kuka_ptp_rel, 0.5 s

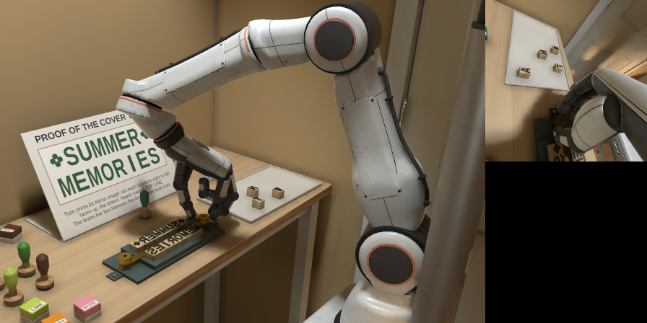R joints -15 16 103 -58 109 108, 502 17 45, 0 3 -100, -53 -85 -2, 28, tips 23 42 176, 34 92 178, 9 91 177, -14 58 83, -31 57 76. Torso joints 372. Base. Camera -210 731 571, 60 -71 -37, -75 -66 5

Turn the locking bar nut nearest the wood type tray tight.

PTP_REL {A1 -2.14, A2 -19.53, A3 24.61, A4 -3.43, A5 -42.15, A6 -21.43}
GRIP(20.1)
SET_thumb({thumb_x -1.2, thumb_y 5.0, thumb_z 0.9})
SET_index({index_x 0.0, index_y -6.4, index_z 0.1})
SET_middle({middle_x -0.1, middle_y -4.2, middle_z 1.6})
SET_ring({ring_x 0.2, ring_y -0.2, ring_z 8.2})
SET_little({little_x 0.5, little_y -0.8, little_z 7.2})
